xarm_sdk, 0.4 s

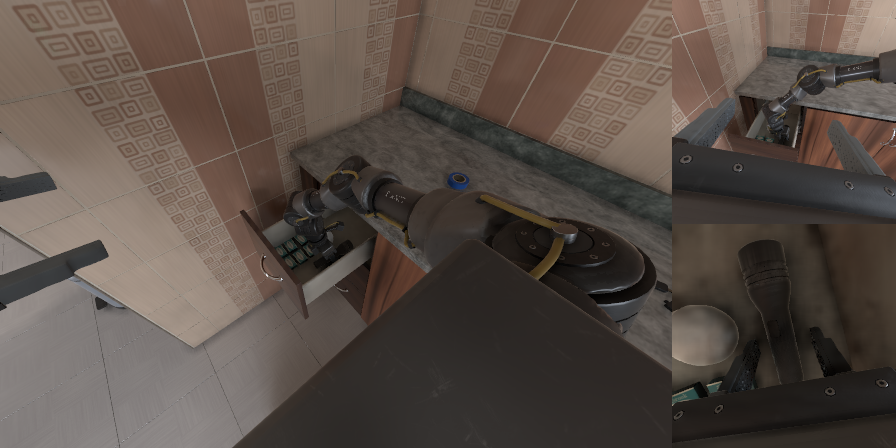R 527 -357 622, -13 -27 -96, -99 10 11, 60. L 427 63 1220, 22 -94 -26, -96 -17 -20, 110. Camera 111 -49 1414, 50 -41 -76, -63 -78 0
right.set_servo_cartesian([526.7, -357.1, 621.7, 173.6, -16.0, -93.7])
right.set_gripper_position(465)
left.set_servo_cartesian([427.3, 63.1, 1219.7, -142.8, -70.8, -115.5])
left.set_gripper_position(850)

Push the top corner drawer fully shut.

right.set_servo_cartesian([527.5, -336.3, 690.0, 174.0, -15.6, -93.8])
left.set_servo_cartesian([427.0, 63.2, 1219.9, -142.7, -70.8, -115.5])
